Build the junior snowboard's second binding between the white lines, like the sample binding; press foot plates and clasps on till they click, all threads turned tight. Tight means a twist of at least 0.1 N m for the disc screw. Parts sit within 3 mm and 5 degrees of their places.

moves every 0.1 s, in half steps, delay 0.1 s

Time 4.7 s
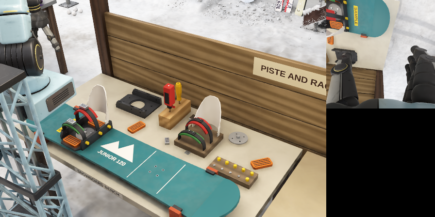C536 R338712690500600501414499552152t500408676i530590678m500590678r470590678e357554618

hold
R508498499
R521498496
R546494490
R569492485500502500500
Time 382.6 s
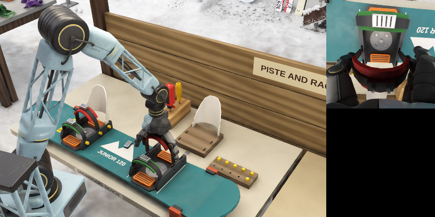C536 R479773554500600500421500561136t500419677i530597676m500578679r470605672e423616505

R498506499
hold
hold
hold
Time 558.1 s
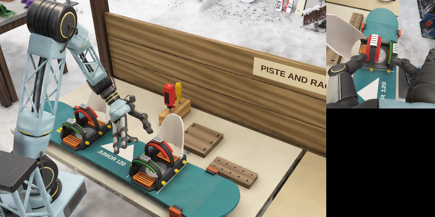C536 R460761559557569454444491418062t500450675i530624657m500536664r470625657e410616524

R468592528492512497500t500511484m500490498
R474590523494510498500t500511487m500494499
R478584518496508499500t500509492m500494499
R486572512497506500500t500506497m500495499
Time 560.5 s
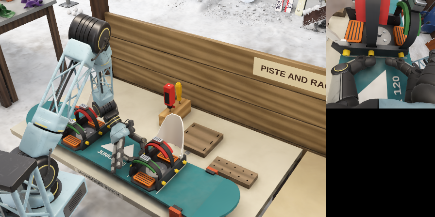C536 R455794564552564444435487425022t500476658i530625657m500521660r470625657e428644559

R500496500
R496490502500502500500
R495476504500504500500
R496460502500510500500
R502434501500518500500
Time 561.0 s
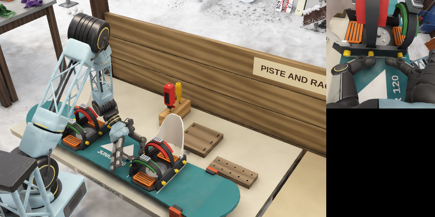C536 R455792564552564443434487426022t500477658i530625657m500521660r470625657e428642558

R506416495500526500500
R516400489500538500500
R523394480500548500500
R531398476498560499500
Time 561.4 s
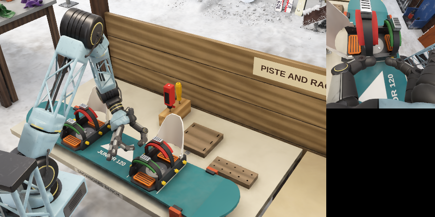C536 R455776563541564435422487438022t500477658i530625657m500521660r470625657e425633548

R535410471498566499500e522484449
R538426471497570500500
R539442467499572502500
R537462465497574500500
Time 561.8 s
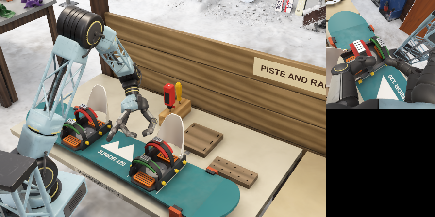C536 R461758558510564424404488477022t500477658i530625657m500522660r470625657e428629536

R537478465497574500500
R538490464497572500500
R538498464500572500500
R535502461500572500500
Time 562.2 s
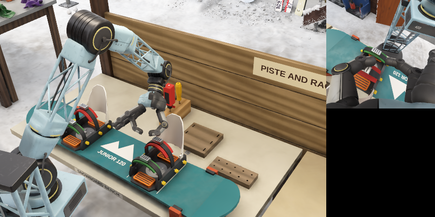C536 R468752551471564429405487527022t500477658i530625657m500522660r470625657e437631531

R535504461500572500500
R535504461500572500500
R532504462500572500500
R531504460500572500500
